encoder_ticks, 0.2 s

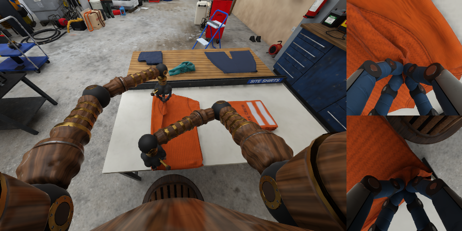R joints 14 59 -108 129 55 -97 28, 301 84 52, 0 0 -100, 0 100 0, 0, tips 0 -12 178, 12 4 179, -1 7 180, -10 -2 177. L joints 15 73 -91 66 75 -83 -38, 790 14 69, -1 1 -100, 0 100 1, 4, tips 0 10 180, 14 -1 179, 1 -13 178, -13 -1 180. Torso joints 392. Base. Head -5 55. Camera 110 -6 805, 57 -5 -82, -9 -100 0
2212,2725,820,3519,2677,947,2363,0,0,-12,178,12,4,179,-1,7,180,-10,-2,177,2216,2882,1014,2797,2899,1106,1621,4,0,10,180,14,-1,179,1,-13,178,-13,-1,180,392,0,0,2048,1992,2673

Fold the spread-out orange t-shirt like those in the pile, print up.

2221,2722,807,3518,2668,954,2359,0,0,17,156,-32,0,142,0,-36,141,28,0,145,2202,2871,1014,2779,2890,1119,1619,0,0,-22,156,-28,0,144,0,28,145,33,0,143,392,0,0,2048,1990,2673
